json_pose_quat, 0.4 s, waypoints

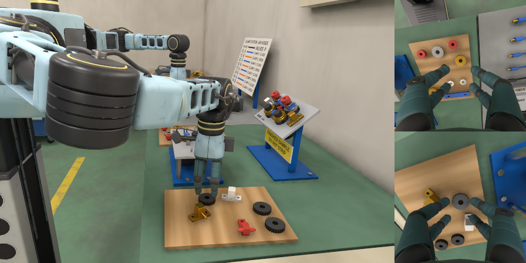R 430 -216 58, 0 0 -100, 31 95 0, 35, tips 19 -26 131, 19 26 131, -19 25 131, -19 -26 131. L 406 313 137, 0 0 -100, 16 99 0, 36, tips 19 26 131, 19 -26 131, -19 -26 131, -19 26 131. Base. Camera 308 -759 392, 16 93 -34, 99 -16 3
{"right": {"position": [0.430, -0.216, 0.058], "rotation": [0.002, -0.158, -0.987, 0.000], "gripper": 0.035, "thumb": [0.019, -0.026, 0.131], "index": [0.019, 0.026, 0.131], "middle": [-0.019, 0.025, 0.131], "ring": [-0.019, -0.026, 0.131]}, "left": {"position": [0.406, 0.313, 0.137], "rotation": [0.000, -0.082, -0.997, 0.002], "gripper": 0.036, "thumb": [0.019, 0.026, 0.131], "index": [0.019, -0.026, 0.131], "middle": [-0.019, -0.026, 0.131], "ring": [-0.019, 0.026, 0.131]}, "base": [0.000, 0.000, 0.000]}

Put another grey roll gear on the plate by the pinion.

{"right": {"position": [0.431, -0.215, 0.028], "rotation": [0.000, -0.162, -0.987, 0.001], "thumb": [0.019, -0.026, 0.130], "index": [0.019, 0.026, 0.130], "middle": [-0.019, 0.026, 0.131]}, "left": {"thumb": [0.019, 0.025, 0.131]}}
